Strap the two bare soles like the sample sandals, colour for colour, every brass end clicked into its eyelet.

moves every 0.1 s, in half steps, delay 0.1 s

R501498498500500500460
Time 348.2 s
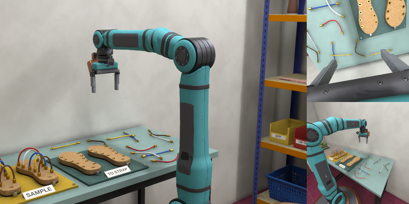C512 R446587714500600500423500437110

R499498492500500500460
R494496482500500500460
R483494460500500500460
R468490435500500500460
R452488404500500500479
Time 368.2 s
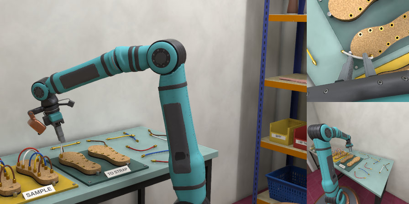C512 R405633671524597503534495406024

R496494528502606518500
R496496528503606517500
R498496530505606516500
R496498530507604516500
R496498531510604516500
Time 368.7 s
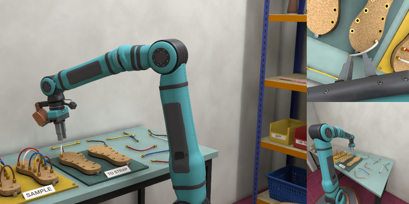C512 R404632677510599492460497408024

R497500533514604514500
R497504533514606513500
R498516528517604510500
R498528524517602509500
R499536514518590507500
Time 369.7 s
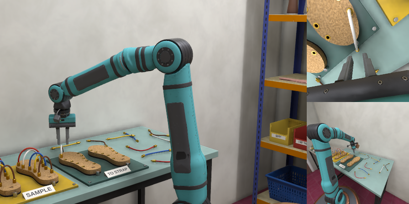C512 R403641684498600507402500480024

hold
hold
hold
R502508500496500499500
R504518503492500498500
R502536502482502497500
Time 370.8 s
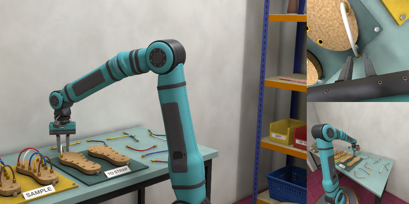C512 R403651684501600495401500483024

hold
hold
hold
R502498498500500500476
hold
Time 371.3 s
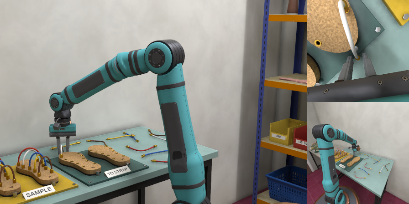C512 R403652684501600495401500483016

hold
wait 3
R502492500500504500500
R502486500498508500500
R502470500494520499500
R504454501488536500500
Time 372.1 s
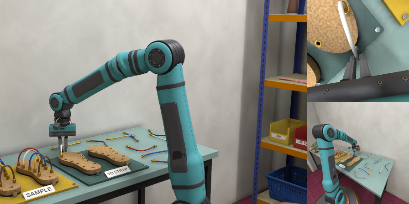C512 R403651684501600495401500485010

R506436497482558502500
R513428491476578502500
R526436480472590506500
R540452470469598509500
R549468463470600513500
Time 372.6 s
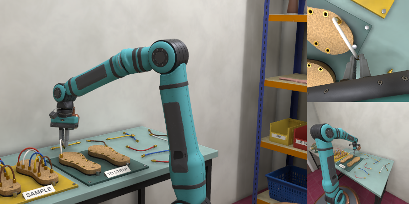C512 R406640682492598481406499533010

R554480460469600515500
R555486458474600520500
R555490457477602523500
R557490456480602526500
R560492454484602528500
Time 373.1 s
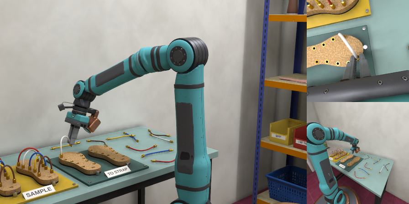C512 R415638675469592477441500581010

R563492452488600530500
R564496450491594529500
R551506463494576525500
R534516477497556518500
R517520491499534512500
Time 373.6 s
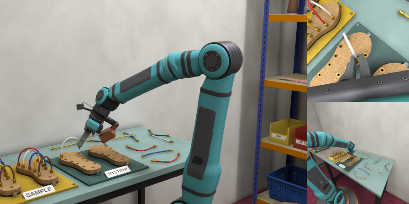C512 R425637666444583498498501600010

R506518496500520506500
hold
hold
hold
hold
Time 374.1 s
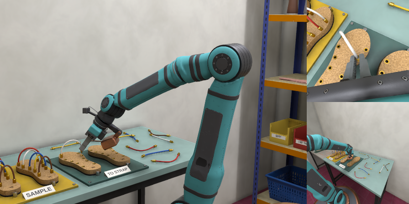C512 R426640666441581505510501600010

R502504498500500502500
R502510498
R502514498
R500514498
R500514498
R500514498
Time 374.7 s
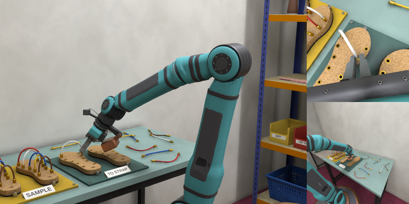C512 R426642665441580505510501600010

R500516500
R500518500
R498518500
R498520500
R498522500500500498500
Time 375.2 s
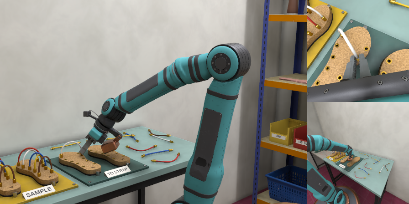C512 R426644665440580505510501600010

R498524498
R498524498
R498526498
hold
hold
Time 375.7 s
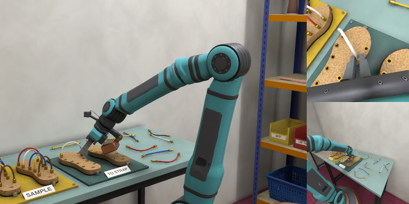C512 R426644665439579505510501600010

hold
hold
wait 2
R498524500
R498526500
hold
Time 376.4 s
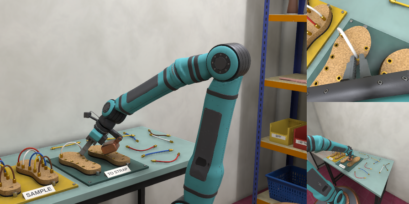C512 R426645665439579505510501600010

R498526498
hold
R496526498
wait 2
R498518500
R500508500
R500502500
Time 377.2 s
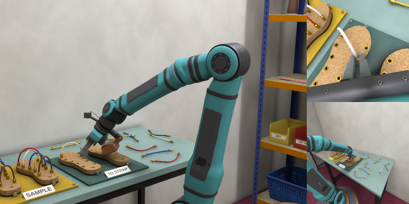C512 R426645665439579505510501600010

R502496500
R502494498
hold
hold
hold
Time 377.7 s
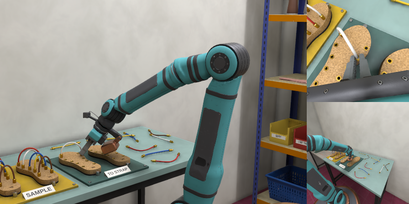C512 R426645665441580505510501600010

R502494498500500500514
hold
hold
hold
R502498500
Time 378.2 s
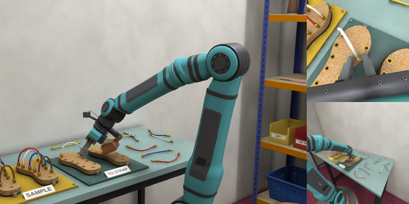C512 R426644665441580505510501600024

R504494500
R510486501500498498500
R527476505499494490500
R548470515498488482500
R580476545501476464500
R610486574502466448500
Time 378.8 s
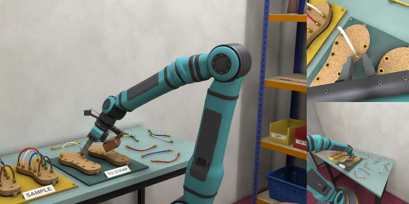C512 R432641667446584501505501600024

R633498596507454428500
R642504608510448416500
R644504609517442409500
R643504610524442406500
R641504607533440409500
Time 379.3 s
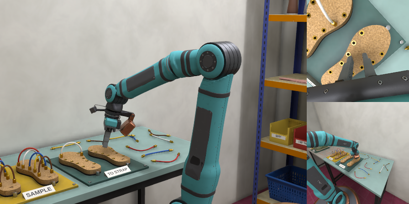C512 R457642686494600498472500596024

R639502608541440410500
R640502609548440413500
R641502609553440417500
R643502612556442426500
R640502611556446436500
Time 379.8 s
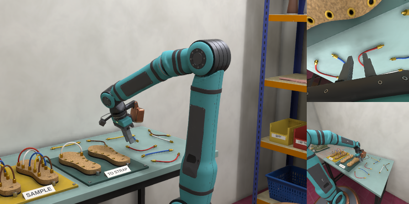C512 R481643704538588529440500580024

R623502596547456451500
R599504575538466465500
R564510547525478476500
R535516525515486487500
hold
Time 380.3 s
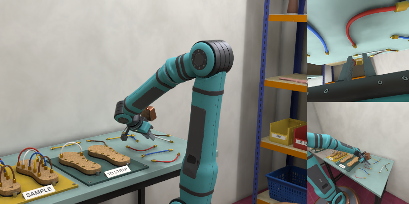C512 R501644720548564559423500563024

R505510503505496496500
hold
hold
hold
hold
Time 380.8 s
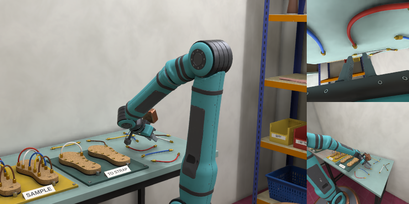C512 R502646721548562562421500561024

hold
hold
R500498497
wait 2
R504504499
R508512501
R510524503
R507534502501502502500
R504534502
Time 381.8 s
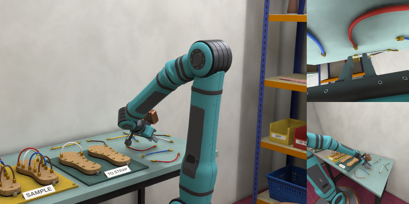C512 R503648721548562562421500561024

R503528500
R502518499500500500500
R500512497
hold
hold
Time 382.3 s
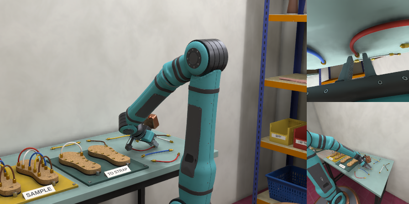C512 R503653722549562562421500562024

hold
R502498499500500500476
hold
hold
hold
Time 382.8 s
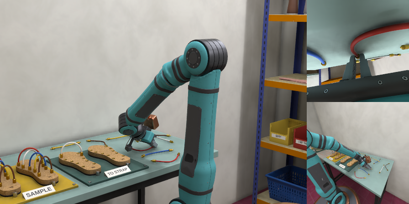C512 R503653721549562562421500562010

hold
hold
R502498499500500500514
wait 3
R500490500
R500476500
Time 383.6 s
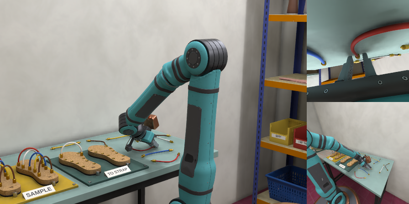C512 R503653721549562562421500562024

R500460500
R500450497
R502454499
R502468499
hold
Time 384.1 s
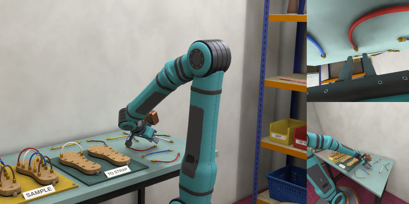C512 R503646722549562562421500562024

hold
hold
hold
R502504499
R502514499500502500500
R502526499
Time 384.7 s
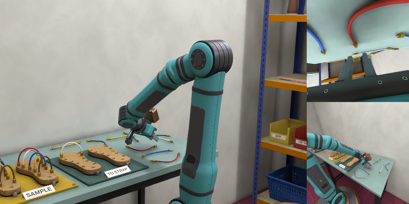C512 R503646722549562562422500562024

R502536499500504500500
R502536499
R502530499
R500520500
R500512500
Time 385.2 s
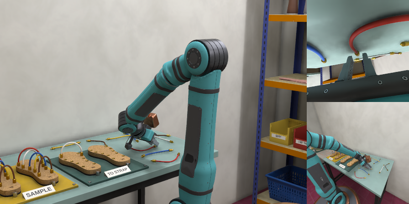C512 R503652722550562561423500563024

hold
hold
hold
R500498497500500500476
hold
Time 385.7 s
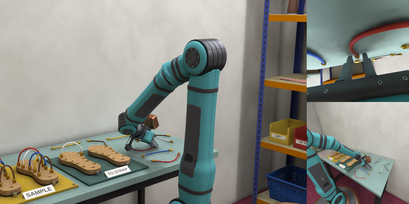C512 R503653722550562561423500563011

hold
R502498499
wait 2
R502492499
R502484499
R502468499
R502450499500500503500
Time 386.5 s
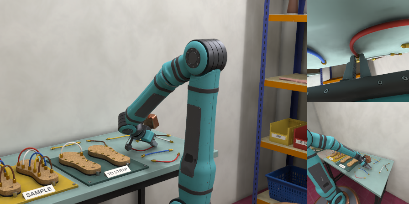C512 R503651722550562561423500563010

R500420500498500504500
R499392498494500505500
R492360494488500510500
R481340487483500514500
R453342477476502522500
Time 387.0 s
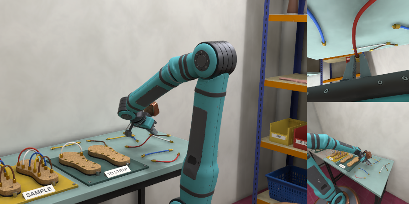C512 R502632721547567558423500563010

R420358465472504526500
R381392456467510529500
R353422448464518532500
R336448443463528537500
R326466441462538539500
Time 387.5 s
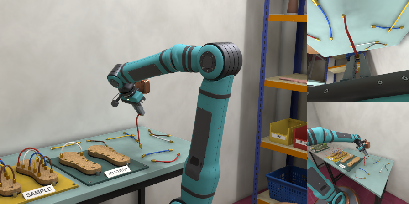C512 R481611714537584540428499569010

R324476439464546543500
R321482439466552545500
R321486440470554545500
R320490439473556544500
R321494439479554541500
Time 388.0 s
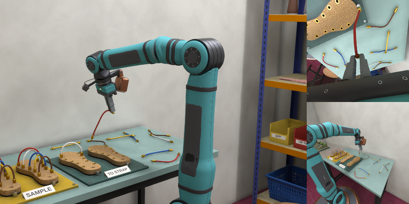C512 R448607703519598512454498589010

R324498440482550538500
R333504443488542532500
R345512447491534526500
R364520453494526519500
R383536458496518516500
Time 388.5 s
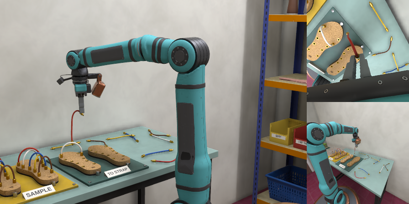C512 R417608692500600501479499598010

R408568464497512514500
R431606468496506520500
R464638473493502539500
R495650471490500561500
R540628458489500577500
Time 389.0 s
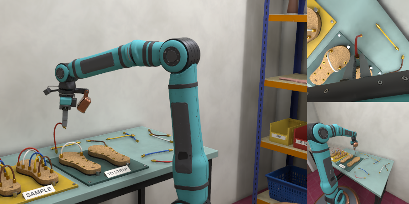C512 R404629686478597496482500598010

R575594444487502583500
R592558439491504572500
R590534443494504556500
R573520454498504534500
R555512465499502520500
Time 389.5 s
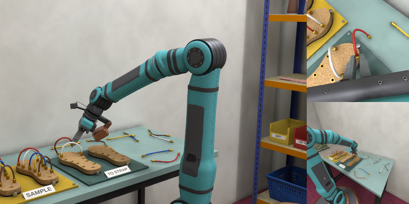C512 R417639676442581492484498599010

R536506475
R525504484
hold
R509500493
hold
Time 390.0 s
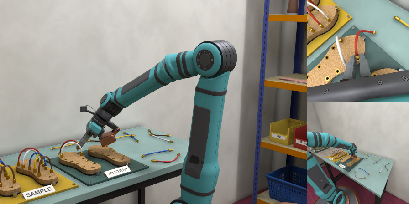C512 R422640673439579492484498599010

hold
hold
hold
R502504500500500502500
R502510500497500504500
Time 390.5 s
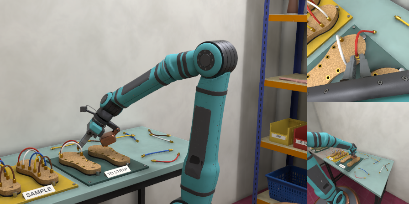C512 R422640673439579492484498599010

R502514498
R500514498
R500514498500500502500
R500516498
R500518500
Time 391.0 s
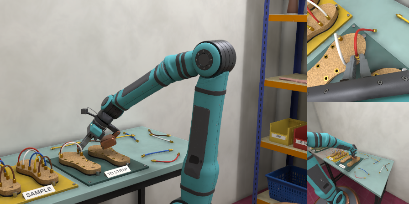C512 R422643672438578491484499599010

R500520498
R498522498
hold
R498522498
R498522498
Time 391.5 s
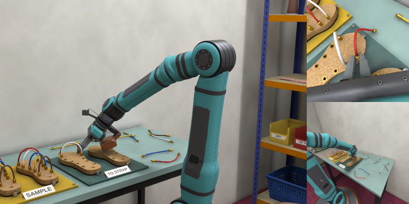C512 R423644673436576491484498599010

R498524498
hold
R498524498
R498526498
R496526497
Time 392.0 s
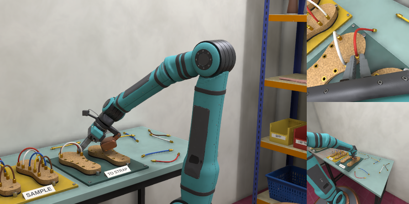C512 R423644673436576491485498599010

R496526497
R496526497
hold
hold
hold
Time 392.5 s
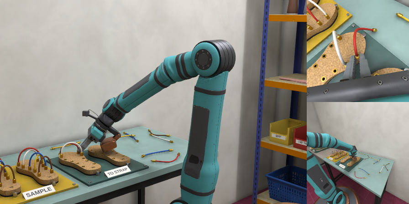C512 R423645673436576491485498599010

hold
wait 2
R498514498
R500506498
R500500498
R502494498
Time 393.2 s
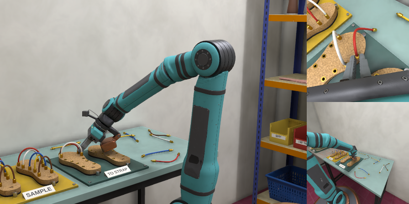C512 R423645673437577491484499599010

R502492498
hold
hold
hold
R502492498500500502514
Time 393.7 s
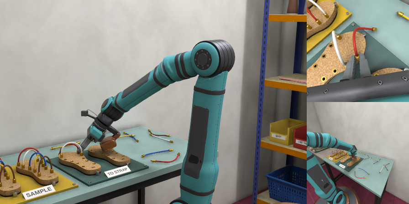C512 R422645673438578491484499599010

hold
hold
hold
hold
R504496499500498498500
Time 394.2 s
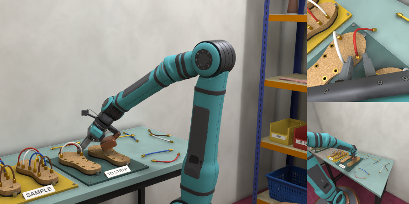C512 R423644672437578491485499599024

R508490499501492496500
R514478500502480490500
R520464503501466482500
R515450505505448472500
R504442507509432463500
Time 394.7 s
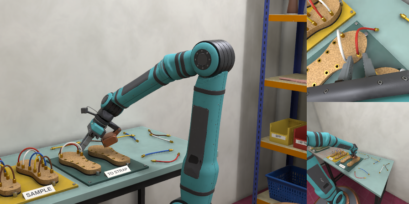C512 R425640673445582483471500596024

R484448510513420458500
R464462513518412456500
R452478517524408456500
R444488517528408459500
R444494517533408463500
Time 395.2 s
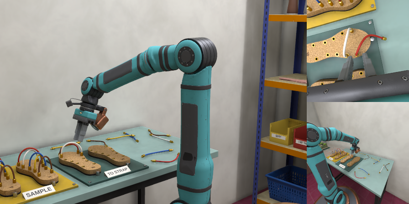C512 R419633675483595474425504566024

R444496515536408468500
R445498516539408473500
R443500517542408477500
R443500518545410483500
R441504518548410487500
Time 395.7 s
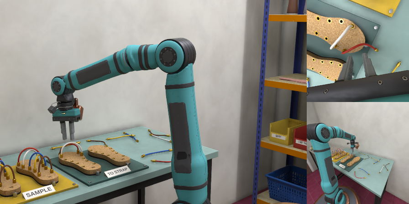C512 R407634679511599502401511508024

R444514518550410493500
R450526515548412499500
R465538513542422503500
R480546508534434504500
R492542506525452506500
